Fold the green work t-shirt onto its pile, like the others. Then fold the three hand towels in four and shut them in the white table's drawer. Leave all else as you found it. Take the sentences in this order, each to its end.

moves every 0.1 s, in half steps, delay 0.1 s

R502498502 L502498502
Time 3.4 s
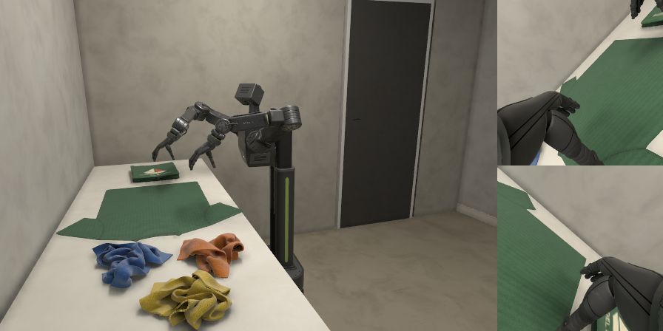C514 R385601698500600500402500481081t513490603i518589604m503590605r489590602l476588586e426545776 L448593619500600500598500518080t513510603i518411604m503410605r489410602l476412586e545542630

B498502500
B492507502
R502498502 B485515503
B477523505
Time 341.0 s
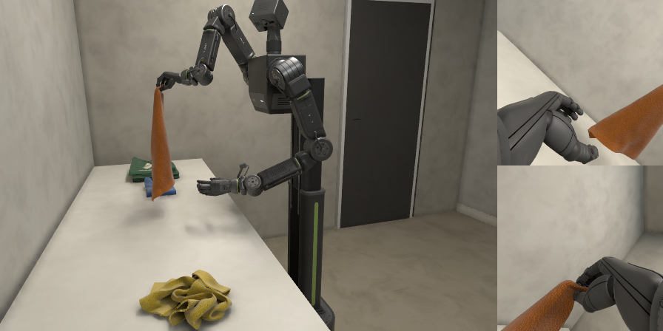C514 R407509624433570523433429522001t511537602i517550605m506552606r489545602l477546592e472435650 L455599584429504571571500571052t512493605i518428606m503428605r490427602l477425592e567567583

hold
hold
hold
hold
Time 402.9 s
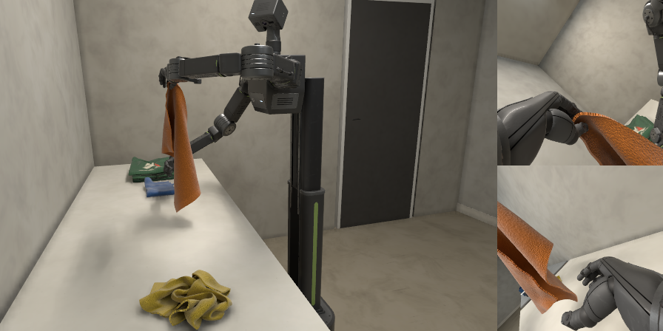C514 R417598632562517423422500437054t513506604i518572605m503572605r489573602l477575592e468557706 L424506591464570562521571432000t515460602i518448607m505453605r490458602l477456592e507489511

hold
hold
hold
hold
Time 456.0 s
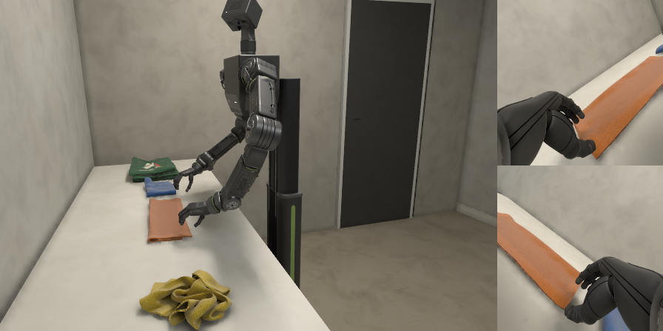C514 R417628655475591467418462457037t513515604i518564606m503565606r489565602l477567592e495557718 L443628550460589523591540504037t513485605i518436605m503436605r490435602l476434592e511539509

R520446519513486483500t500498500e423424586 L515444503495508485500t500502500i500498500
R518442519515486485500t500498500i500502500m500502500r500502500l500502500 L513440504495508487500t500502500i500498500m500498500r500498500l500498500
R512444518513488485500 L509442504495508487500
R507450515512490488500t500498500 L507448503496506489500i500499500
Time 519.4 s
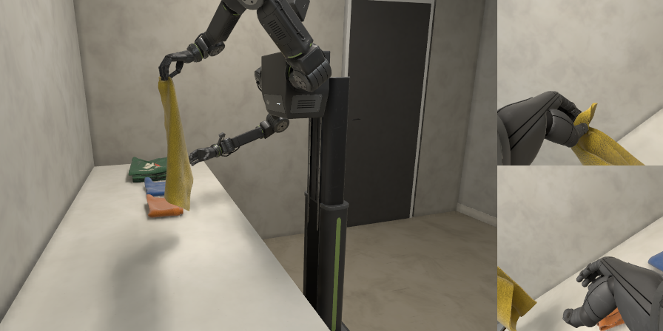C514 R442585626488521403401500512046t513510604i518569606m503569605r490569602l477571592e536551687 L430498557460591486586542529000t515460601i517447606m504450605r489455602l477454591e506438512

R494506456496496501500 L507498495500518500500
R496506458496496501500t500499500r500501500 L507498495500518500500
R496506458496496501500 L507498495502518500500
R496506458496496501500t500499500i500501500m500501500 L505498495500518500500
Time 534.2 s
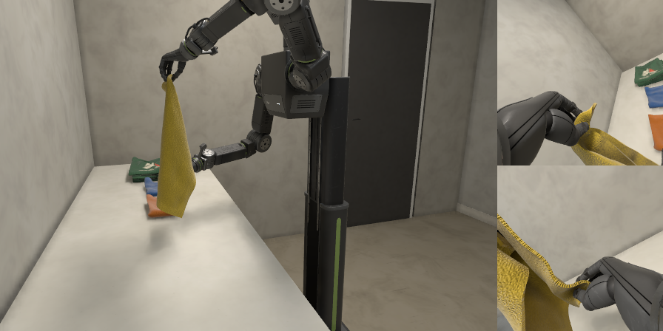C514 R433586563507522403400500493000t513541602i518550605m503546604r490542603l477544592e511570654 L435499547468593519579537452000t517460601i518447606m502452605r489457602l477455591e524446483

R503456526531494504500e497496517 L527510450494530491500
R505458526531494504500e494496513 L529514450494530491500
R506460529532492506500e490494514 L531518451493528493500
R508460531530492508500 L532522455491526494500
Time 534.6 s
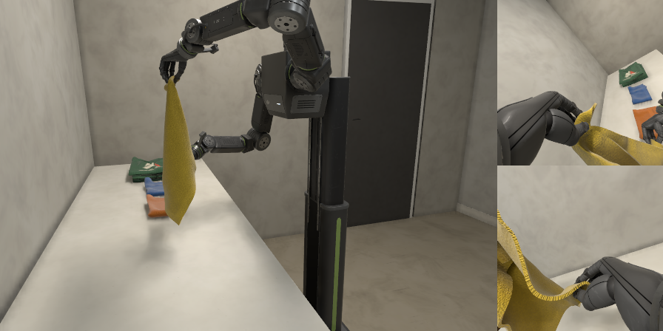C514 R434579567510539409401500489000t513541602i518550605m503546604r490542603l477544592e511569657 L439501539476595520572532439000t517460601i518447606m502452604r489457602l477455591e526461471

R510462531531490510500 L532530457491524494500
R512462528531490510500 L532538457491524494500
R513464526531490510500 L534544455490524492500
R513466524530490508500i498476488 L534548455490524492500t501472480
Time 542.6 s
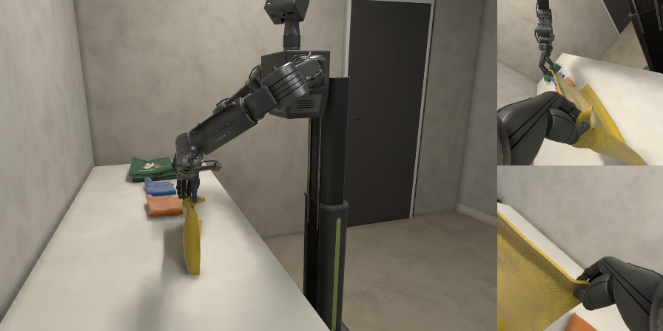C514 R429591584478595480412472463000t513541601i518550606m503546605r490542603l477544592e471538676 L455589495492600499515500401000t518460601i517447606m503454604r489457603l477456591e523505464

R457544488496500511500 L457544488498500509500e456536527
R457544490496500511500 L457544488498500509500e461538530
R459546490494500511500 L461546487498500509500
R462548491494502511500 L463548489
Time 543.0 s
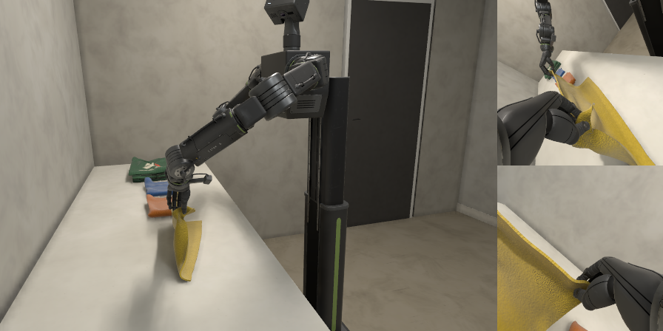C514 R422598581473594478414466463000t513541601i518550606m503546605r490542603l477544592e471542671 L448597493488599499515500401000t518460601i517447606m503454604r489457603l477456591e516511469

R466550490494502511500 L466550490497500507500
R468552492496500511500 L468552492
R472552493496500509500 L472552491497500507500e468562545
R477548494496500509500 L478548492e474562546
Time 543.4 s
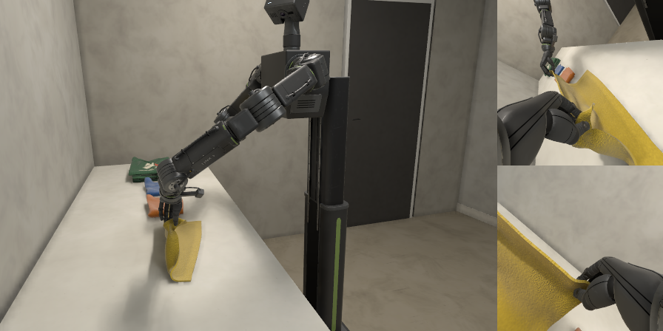C514 R416606580468591475415460464000t513541601i518550606m503546605r490542603l477544592e473547666 L442604491485599498514500401000t518460601i517447606m503454604r489457603l477456591e510519475

R481542496495500507500 L483542495499498504500
R485534497497500507500 L487534496
R491526498 L491524498
L496514499
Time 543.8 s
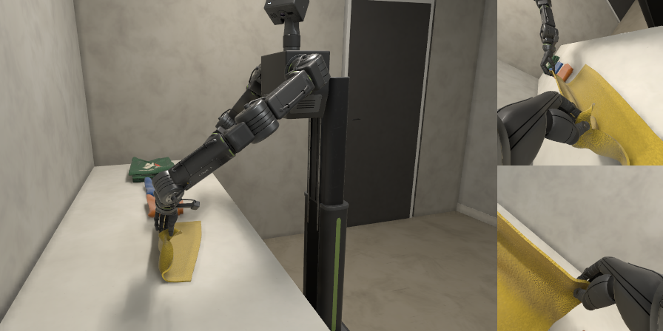C514 R412613578464589473417456465000t513541601i518550606m503546605r490542603l477544592e475552661 L438612490483599498515501401000t518460601i517447606m503454604r489457603l477456591e506528482

hold
R500500502 L502500502498500502500
hold
hold
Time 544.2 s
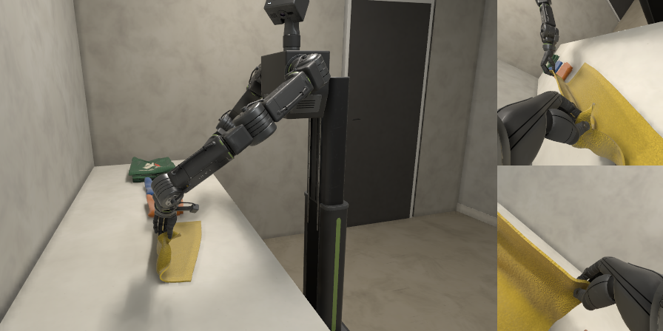C514 R411616578463589473418455465000t513541601i518550606m503546605r490542603l477544592e476553659 L437614489483598498515500401000t518460601i517447606m503454604r489457603l477456591e505530484

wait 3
R500498502
hold
hold
B503500500
B512500500
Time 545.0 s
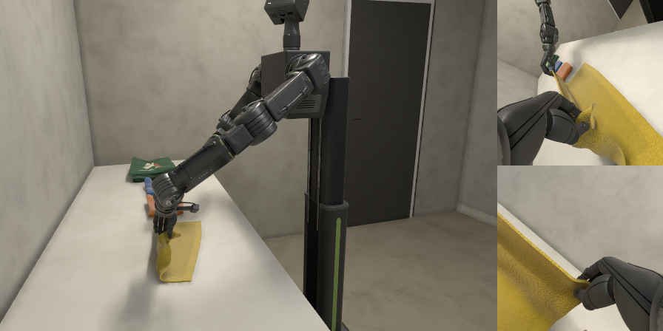C514 R411616578463589473418455465000t513541601i518550606m503546605r490542603l477544592e476553659 L437614490482598497515500401000t518460601i517447606m503454604r489457603l477456591e505530484

B524500500
R494502499 B534500501
R491504498500500500500e496496499 B541500501
Re496496499 B545500501
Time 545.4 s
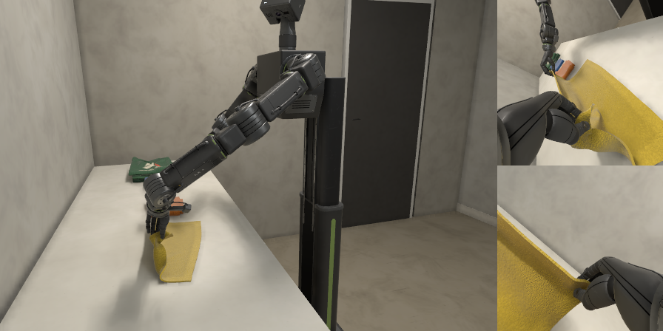C514 R403615576463589473418455465000t513541601i518550606m503546605r490542603l477544592e467553656 L430613487482598497515500401000t518460601i517447606m503454604r489457603l477456591e496530482

B544500500
B538500500
R509494504 B528500500
B516500500
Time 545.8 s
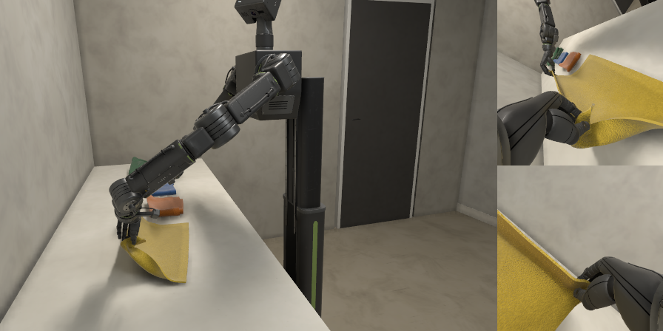C514 R384616570463589473418455465000t513541601i518550606m503546605r490542603l477544592e449553651 L411615481483598498515500401000t518460601i517447606m503454604r489457603l477456591e479530476

hold
hold
hold
hold
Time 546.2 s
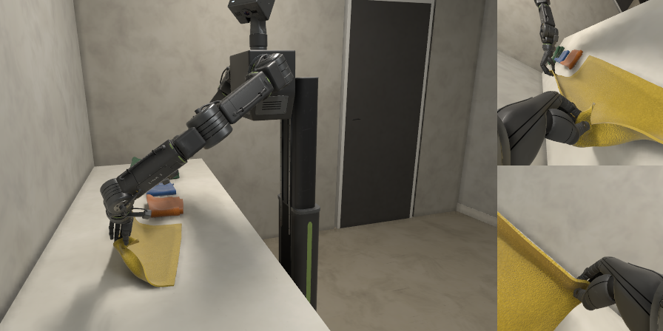C514 R381615569463589473418455465000t513541601i518550606m503546605r490542603l477544592e445552651 L408614480482598497515500401000t518460601i517447606m503454604r489457603l477456591e476529474

hold
hold
hold
hold
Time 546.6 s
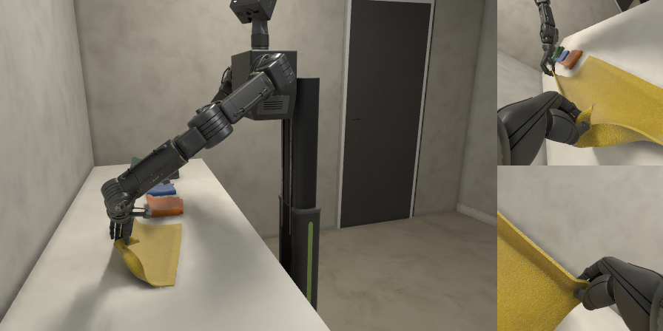C514 R381616569463589473418455465000t513541601i518550606m503546605r490542603l477544592e445553650 L407614480482598497515500401000t518460601i517447606m503454604r489457603l477456591e475530475

hold
hold
hold
hold
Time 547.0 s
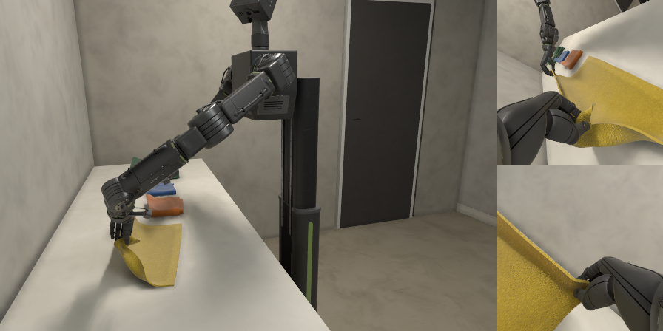C514 R381615569463589473418455465000t513541601i518550606m503546605r490542603l477544592e445553650 L408614480482598497515500401000t518460601i517447606m503454604r489457603l477456591e475530475

hold
hold
R509498502 L507496503498500500500
R513498504500502500500 L509496504498502498500
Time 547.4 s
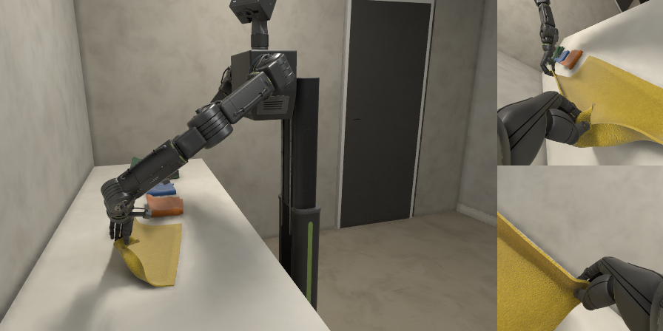C514 R381615569463589473418455465000t513541601i518550606m503546605r490542603l477544592e445553650 L408614480482598497515500401000t518460601i517447606m503454604r489457603l477456591e475530475

R520498506 L513496504495504497500
R526498507500504500500 L515498505495504495500
R532500510500504500500 L520498506495506493500
R541500510498506500500 L524498510493508493500
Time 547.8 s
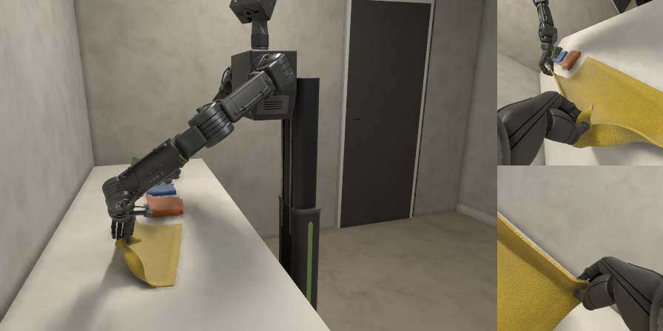C514 R384615570463589474417455466000t513541601i518550606m503546605r490542603l477544592e446553651 L409614481484599496514498401000t519460601i517447606m503454604r489457603l477456591e476529474

R543500510498506500500 L526496509492508491500
R547498509498506500500 L526496509492508491500
R547498509500506502500 L526498509492508491500
R547502511e517506513 L526500509490510492500
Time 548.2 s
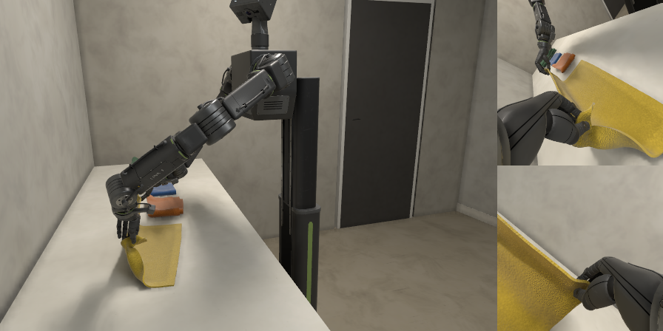C514 R390615571462589474416455469000t513541601i518550606m503546605r490542603l477544592e450554654 L413614482488599492509493401000t519460601i517447606m503454604r489457603l477456591e477526471

R545504512500504500500e514504511 L528502509491510494500
R547506511500504500500 L528504509491510494500
R547508509500504500500 L528508509491508494500
R547512509500504500500 L528512509491508496500
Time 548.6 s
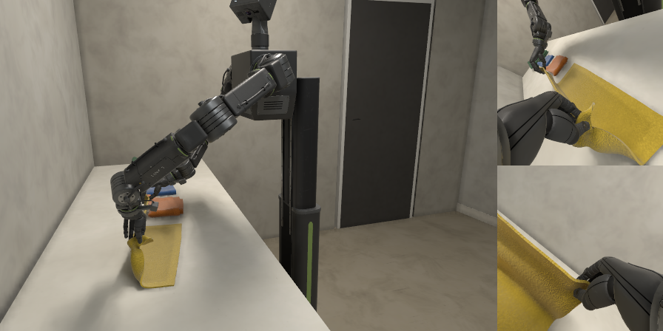C514 R398616573461589475416454471000t513541601i518550606m503546605r490542603l477544592e453555656 L417614483492599488503488401000t519459601i517447606m503454604r489457603l477456591e478524470

R545514510500504500500 L528514509491508496500
R545516510500504500500 L528516509491508496500
R543516510500504500500 L528518509491510494500
R540518509500504500500 L526518507491510494500
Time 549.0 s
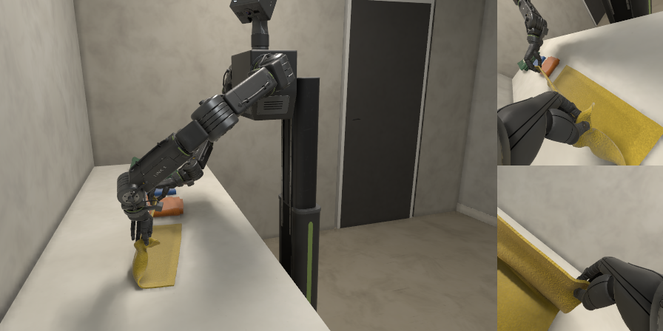C514 R405618574460589477415454473000t513541601i518550606m503546605r490542603l477544592e457557658 L422617484493598483498483402000t519459601i517447606m503454604r489457602l477456591e479524469

R538520509500504500500 L526520509489510496500
R538524509500504500500e516510497 L526522509489510496500e493498505
R538526509500504500500 L526526509489510496500e491500508
R536530509500504500500 L526528509489510496500
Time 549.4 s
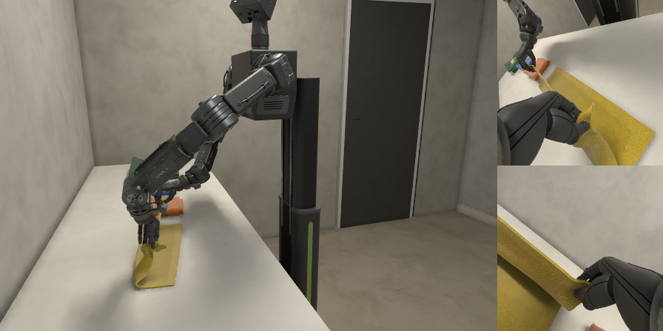C514 R411622575460589477415455475000t513542601i518550606m503546605r490542603l477544592e461559658 L426621485495597477492477403000t519459601i517447606m503454604r489457602l477456591e479524469

R532534508500504500500 L524532510489510498500
R528536507 L524534508487510498500
R523536506 L520536506490508500500
R517536505500502500500 L516536507492508500500
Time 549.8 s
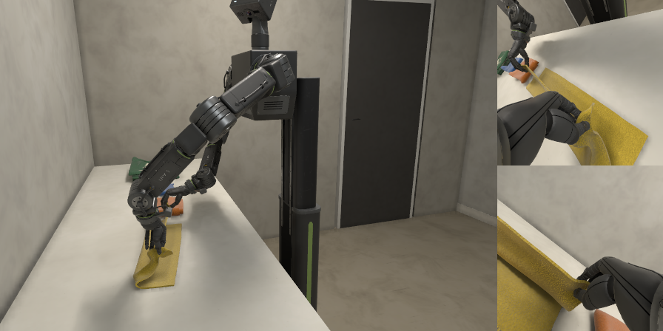C514 R417627576459589478414455477000t513542601i518550606m503546605r490542603l477544592e464561657 L430626486495596472486471405000t519459601i517447606m503454604r489458602l477456591e478525470

R513534504 L513534506494506501500
R511532504 L511532504494506501500
R507524505 L507526503494504501500
R505518503 L505520503
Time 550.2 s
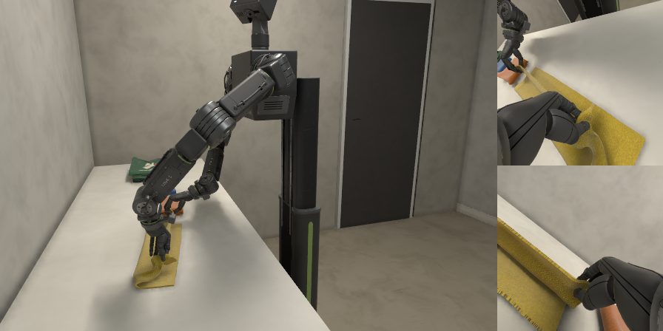C514 R419633577459589479414455477000t513542601i519550606m503546605r490542603l477544592e467563654 L432632486494595468482468407000t519459601i517447606m503454604r489458602l477456591e477529473

R502510502
L502504502
hold
hold
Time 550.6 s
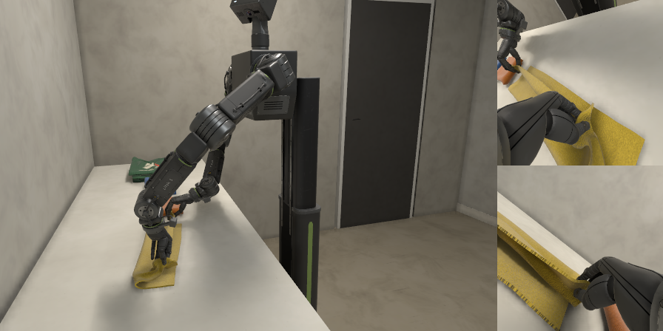C514 R419636577459589479414455477000t513542601i519550606m503546605r490542603l477544592e467564653 L432635487494594467482466408000t519459601i517447606m503454604r489458602l477456591e477530474

hold
R502498498 L503498495
R503498493 L502500489
R504498489 L503500485
R504498487 L505500485
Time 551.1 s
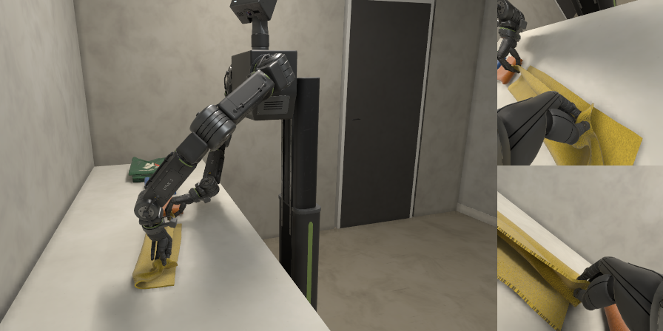C514 R420636576459589479414455477000t513542601i519550606m503546605r490542603l477544592e467564653 L432635486493594467482466408000t519459601i517447606m503454604r489458602l477456591e477531474

R503498485 L505500485
R503498485498500500500 L505500485
R504498487 L503500483
R504500489t505529480i498476489 L503500485t500471480
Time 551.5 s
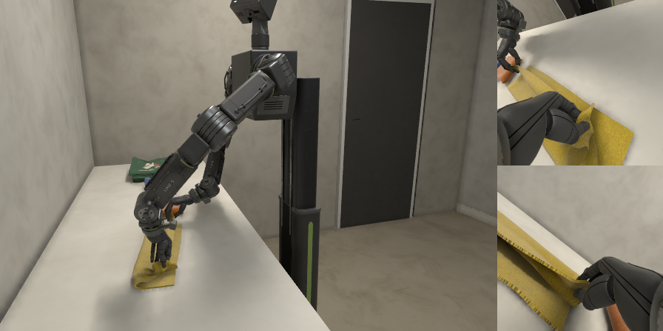C514 R420636574459589478414455477000t513542601i519550606m503546605r490542603l477544592e467565651 L433635483494594467482466408000t519459601i517447606m503454604r489458602l477456591e478531474

R503500493t504521487i498480492m501493496r500501500l500501500 L502500489t498479487i499522491m501506497r500498500l500498501
Rt501504498i499490497m501498499r500504500l500504500 Lt495496498i500512496m501501499r500495500l500495501
Rt500491502i500497499m501501500r500506500l500505500 Lt493509503i499504499m501498501r500494500l500494500
Rt500488503m501502501l500505500 Lt490511503m500498501r500494500l500495500
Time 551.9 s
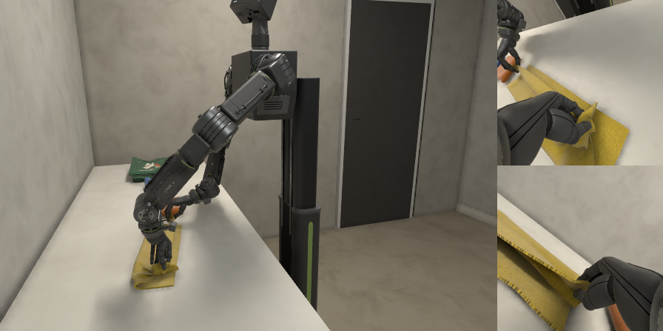C514 R420636572459588478414454478000t513541602i518551606m503547605r490544602l477546592e468565649 L433635481494594467482466408000t521461602i520448606m503453605r489455602l477453592e478532474

Rt500488503 Lt490510502
Rt500489502i499500499m500503500r500504500l500504500 Lt493508501i499502499m500497500r500497500l500497500
Rt500495501i500502500 Lt496508500i499498499m500495500r500496500l500496500
Rt500499500 Lt501503500i500497500m500496500r500497500
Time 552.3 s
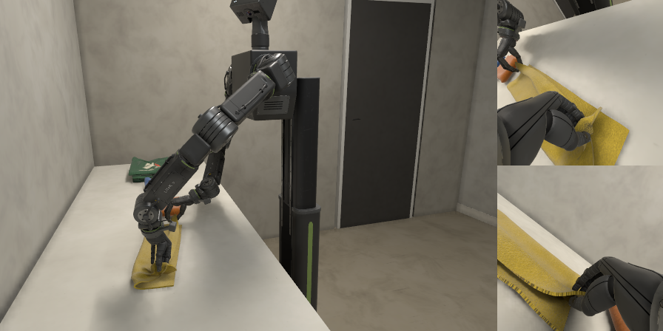C514 R420636572459588478414454478009t513527605i518548605m503549605r490550602l477551592e468565649 L433635481494594467482466408010t510473605i517451605m503450605r489450602l476448592e478532474

Rt500502500 Lt503499500m500498500
Rt500499499i500503500m500503500r500503500l500503500 Lt503499500i501496501m500498500r500498500l500497500
Rt500499500i500503500 Lt502501500i500496500m500497500r500497500l500497500
hold
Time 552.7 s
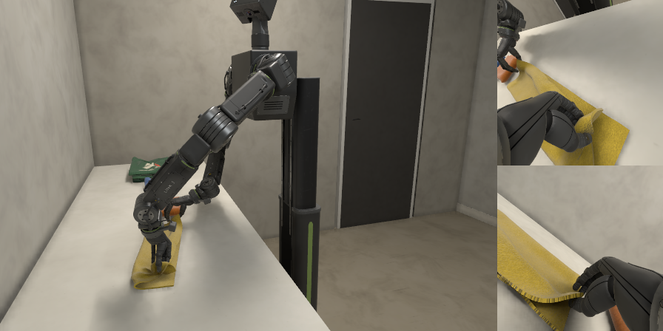C514 R420636572459588478414454478012t513527604i518551605m503552605r490552602l477554592e468565649 L433635481494594467482466408015t512475605i518447606m503446605r489447602l476444592e478532474

hold
Rt500497500i500503500m500503500r500502500l500503500 Lt500502500i500498500m500499500r500498500l500498500
Lt500504500i500496500m500497500r500496500l500496500
Rm500502500 Li500497500
hold
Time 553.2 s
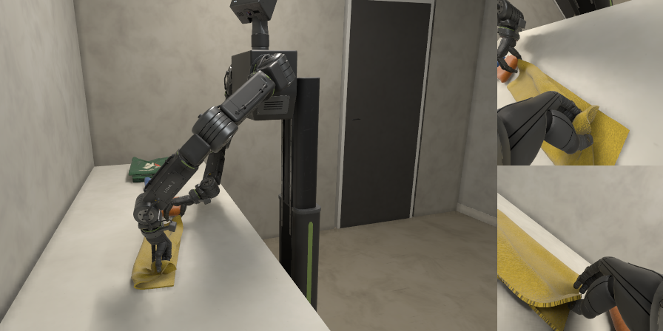C514 R420636572459588478414454478018t512524605i518555605m503555605r490555602l476557592e468565649 L433635481494594467482466408021t513478605i518443605m503444605r489443602l476441592e478532474

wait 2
Rt500498500i500503500m500502500r500503500l500502500 Lt500502500i500498500m500498500r500498500l501498500
Lt500503500i500496500m500496500r500497500l501497500
Rt500498500m500502500 Li500497500
Ll500498500
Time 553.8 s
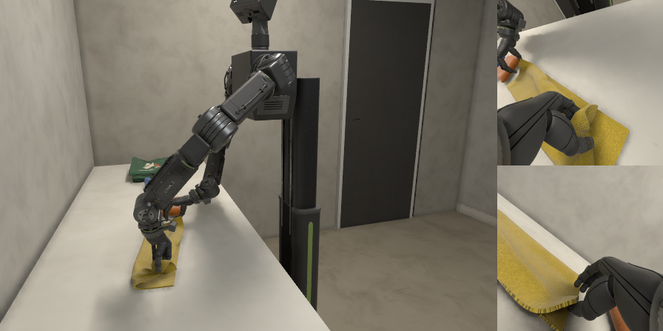C514 R420636572459588478414454478023t512522605i518557605m503557605r490558602l476559592e468565649 L433635481494594467482466408029t513481605i518440605m503440605r489439602l477438592e478532474

hold
hold
Rt500497500i500502500m500503500r500503500l500503500 Lt500502500i500498500m500498500r500498500l500498500
Lt500504500i500496500m500497500r500496500l500497500
Rm500502500 Li500497500m500497500
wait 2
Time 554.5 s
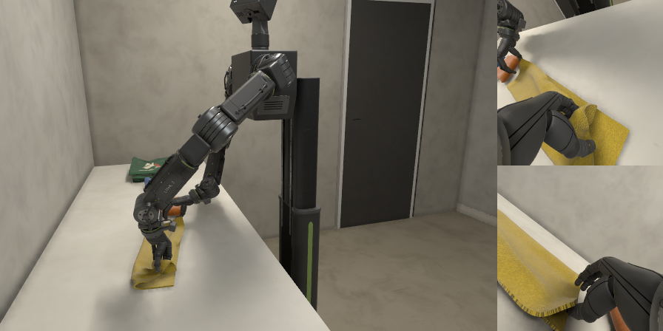C514 R420636572459588478414454478029t512519604i518560605m503561605r490561603l476562592e468565649 L433635481494594467482466408038t513486605i518435605m503435605r489435602l477433592e478532474

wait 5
Ll500499500
R509498502 L502492502
R515496503t500499500i500501500m500501500l500501500 L503484504t500501500i500499500m500499500r500499500l500499500e495484493
R526494507e504498509 L503474504
R534490510t500498500i500502500r500501500l500502500e507496513 L503466506t500502500i500498500m500498500r500498500l500498500
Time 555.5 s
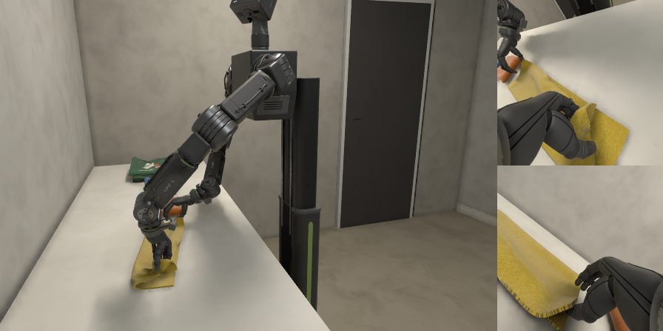C514 R421635573459588478414454478030t512518604i518561605m503561605r490561603l476563592e468565650 L433634481493594467482466408040t512487605i518435605m503434605r489434602l477432592e478531473

R543486514m500501500e512496520 L503458504
R546482518m500502500r500502500e515496526 L503452506t500502500i500498500m500498500r500498500l500498500
R544478518501496496500i500501500e510492531 L503448506502498500500t500502500i500498500
R538474517505492493500t501498500i500502500m500502500r500502500l501502500 L503448506504494499500t500502500i500498500m500498500r500498500l500498500
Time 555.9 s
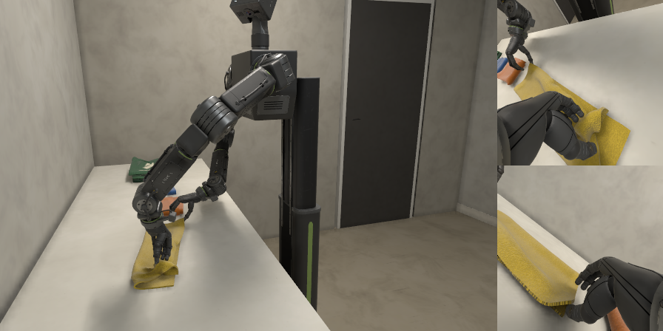C514 R428633575459589478414455478034t512516604i518562605m503563605r490563603l476565592e470565653 L433627482493594466482466408044t512489605i518433605m503432605r489432602l477430592e478525470

R532470518506488489500 L503450504508490498500t500503500i500498500m500498500r500498500l500498500
R528466519508484486500t500498500i500502500m500501500r500502500 L505452503510486500500i500498500m500498500r500498500l500498500
R527460521507482484500m500501500l500501500 L505454503510486500500t500503500i500497500m500497500r500497500l500498500
R523454524507482484500t500498500i500502500m500502500r500502500l500502500 L505456503510486500500i500497500l500498500
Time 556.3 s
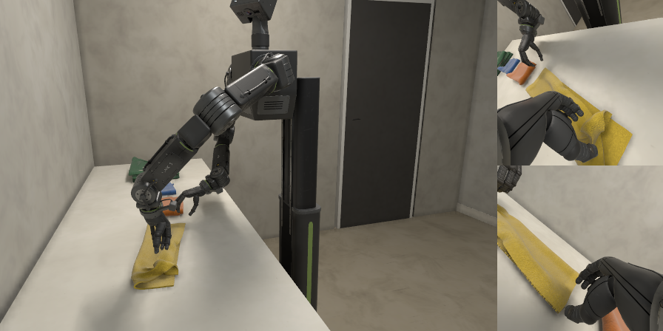C514 R434628577466592479413461470037t513515604i518564605m503564605r490565603l477566592e470562660 L433619482495595470487470406049t512492605i518430605m503430605r489430602l477427592e481519465

R521450526507482484500 L505456503510486498500t500503500i500497500m500497500r500497500l500498500
R517448527507482484500t500498500m500502500r500502500l500502500 L505458503512484498500t500503500i500497500m500497500r500497500l500498499
R514444528507482484500 L507460503512484498500t500503500m500497500r500497500l500498499
R510442529507484484500t500498500i500501500m500501500l500501500e464448546 L507462503510486500500t500503500i500497500m500497500r500497500l500497499
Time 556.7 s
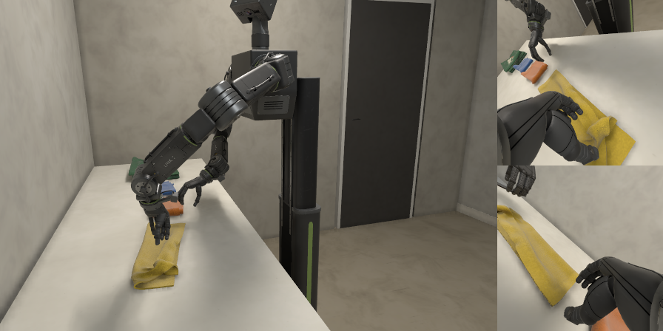C514 R437620582477595480413471460041t512513604i518566605m503566605r490567603l477568592e467555669 L434612483498597476495476403055t512495605i518426605m503427605r489426602l477425592e485516462

R505444527507484484500 L507468503508488500500
R503450524506486487500i500501500m500501500r500501500l500501500 L507474503508488500500t500502500i500498500m500498500
R502460520506490491500 L504480501
R501468514505492493500 L504486501506494499500
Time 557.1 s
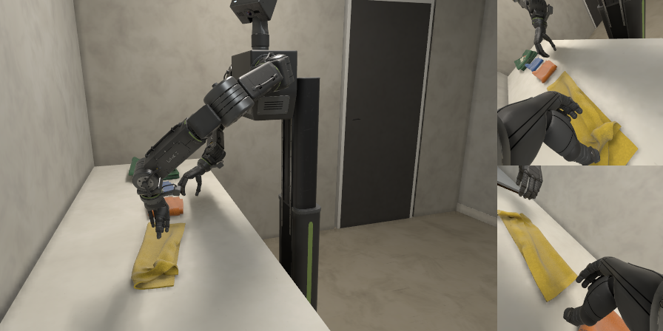C514 R438611586487598482415480451043t512511604i518567605m503567605r490568603l477569592e461547676 L435607483500598481502481402060t512497605i518424605m503424605r489424602l477422591e489513459

L502490502504496499500
R501490504
L502498500
hold
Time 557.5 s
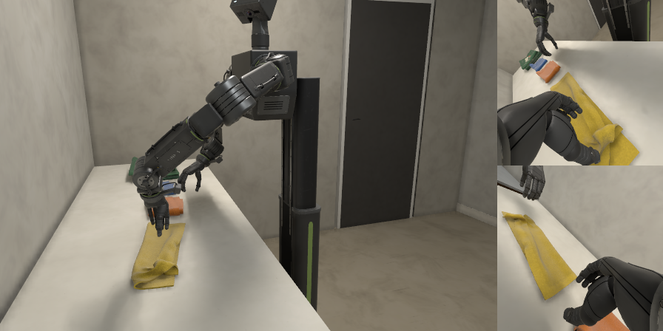C514 R438608587490598484416483449043t512511604i518567605m503568605r490568602l477570592e460544678 L435606483501598483504483402061t512498605i518424605m503424605r489424602l477422591e490513458

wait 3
R500502502
hold
hold
R502500502
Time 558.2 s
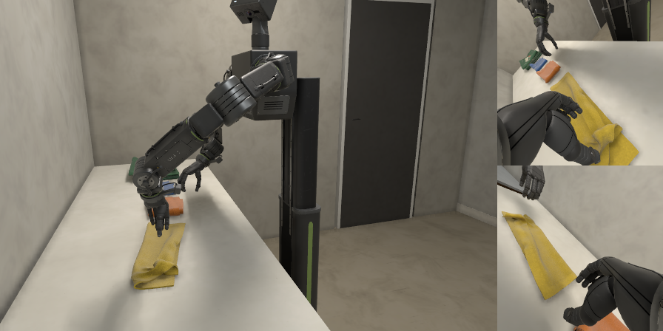C514 R438609587490598484416483449043t512511604i518567605m503568605r490568602l477570592e460543678 L435606483501599483504483402061t512498605i518424605m503424605r489424602l477422591e490513458

hold
hold
L508516498485494499500t500504500i500496500m501496500r501496500l500497499e485492505
L511534496473490497500
L513548493465486497500t501506500i500494500m500494500r500493500l500495498
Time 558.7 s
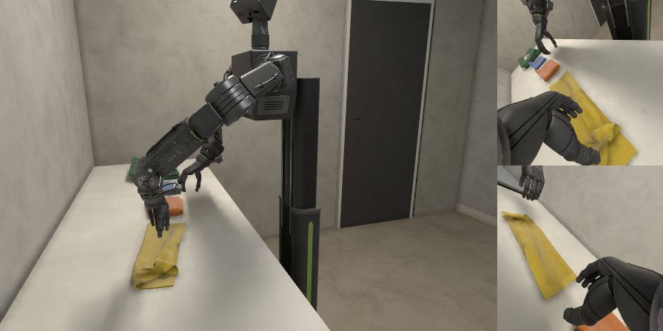C514 R438609587490598484416483449043t512511604i518567605m503568605r490568602l477570592e460543678 L435607483501598481505481402063t512498605i518423605m503423605r489423602l477422591e490513458

L511554496463486497500i500497500m500497500r500496500e473510517
L509556494469488498500t500504500i500496500m500496500r500496500l500497498e472522522
L507560495480492500500l500498499
L505564495490496500500
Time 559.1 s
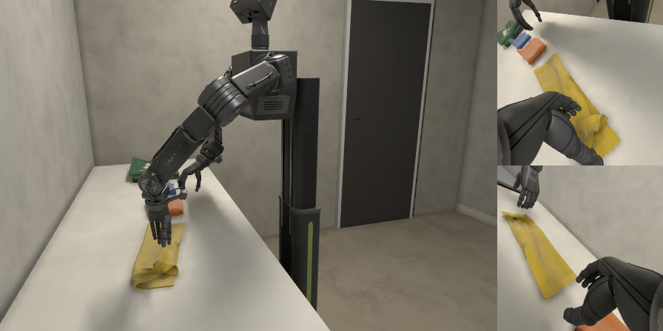C514 R438609588490598484416483449043t512511604i518567605m503568605r490568602l477570592e460543678 L437616481506592461513460409076t513505605i518416605m503417606r490416602l477417589e485513461

L505566495
L505556495498500500500
L503542493
L504528489
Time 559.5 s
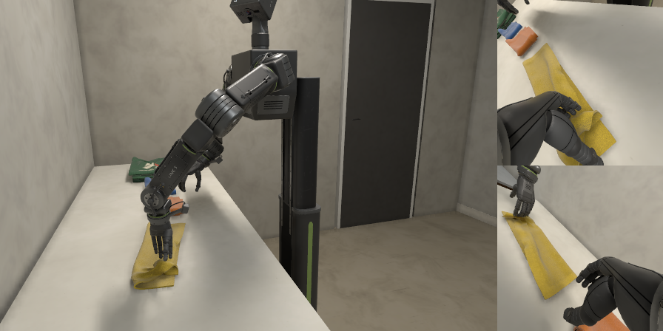C514 R438609587490598484416483449043t512511604i518567605m503568605r490568602l477570592e460543678 L438627480507591458513458410078t512506605i518415605m504416606r490416602l476416588e482521465

L504520487
L505514483
L504512481
L506510478
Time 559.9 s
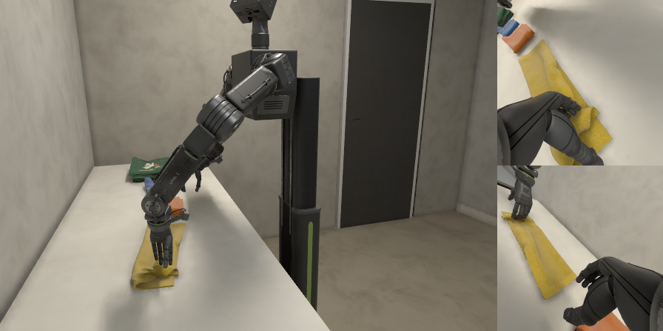C514 R438609588490598484416483449043t512511604i518567605m503568605r490568602l477570592e460543678 L438630477506591458513458410078t512506605i518415605m504416606r490416602l476416588e483524466

L508510476
L506508477
L506506477
L508504476
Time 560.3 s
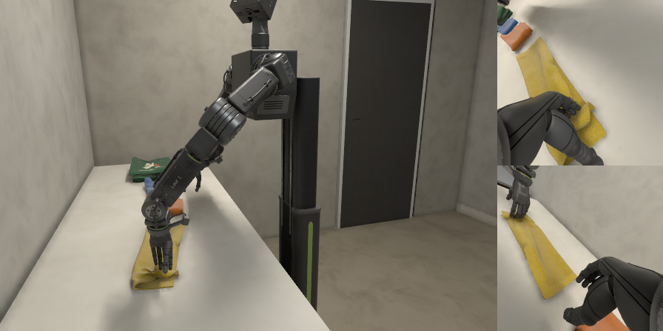C514 R438609588490598484416483449043t512511604i518567605m503568605r490568602l477570592e460543678 L439632474506591458513458410078t512506605i518415605m504416605r490416602l476416588e484526467

L507504474
L507504474
L505504475
L507502474
